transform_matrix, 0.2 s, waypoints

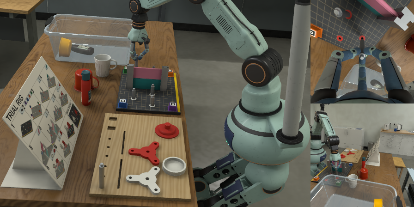R 439 -379 129, 0 1 -100, 100 0 0, 10, tips 0 -13 146, 10 6 146, -13 7 146. Base. Camera 416 1236 862, -5 -85 -52, -100 0 8
matrix: -0.001 1.000 0.002 0.439 1.000 0.001 0.013 -0.379 0.013 0.002 -1.000 0.129; gripper: 0.010; thumb: 0.000 -0.013 0.146; index: 0.010 0.006 0.146; middle: -0.013 0.007 0.146
base: 0.000 0.000 0.000

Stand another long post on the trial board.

matrix: -0.001 1.000 0.005 0.439 1.000 0.001 0.010 -0.378 0.010 0.005 -1.000 0.121; gripper: 0.000; thumb: 0.000 -0.002 0.140; index: -0.004 -0.002 0.137; middle: 0.001 -0.003 0.137
